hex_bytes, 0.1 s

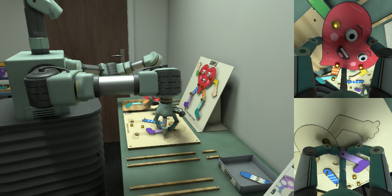R 87 476 907, 0 100 0, -95 0 -32, 25, tips 0 -20 131, 19 10 131, -19 10 132. L 45 419 1273, 0 100 0, 99 0 15, 119, tips 0 71 147, 58 -29 148, -59 -30 147. Base. Camera 477, 0 32 95, 100 0 0

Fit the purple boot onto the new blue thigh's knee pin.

7B481F7667F980481AEC9800800800800800800800800800800800800800800800452800800800800800800800800800800800800
